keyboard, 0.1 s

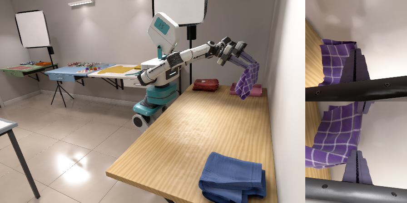R 571 294 1191, 77 48 -43, 32 -87 -38, 2. L 660 293 1269, 50 50 -71, 32 -87 -38, 2. Base. Camera 1369, -3 38 92, 100 8 0

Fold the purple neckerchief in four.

B 0 0 0.1
